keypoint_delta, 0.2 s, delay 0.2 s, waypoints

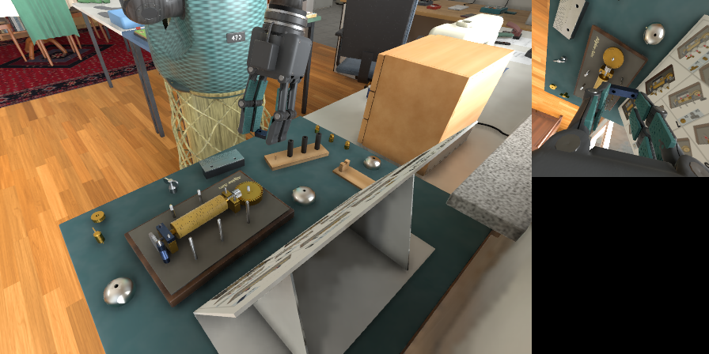R -5 253 423, -21 94 -27, 82 2 -57, 44. Base. Camera 470, 0 65 76, 100 1 0

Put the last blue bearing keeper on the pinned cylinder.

R441533485493496513458495500 B500500500
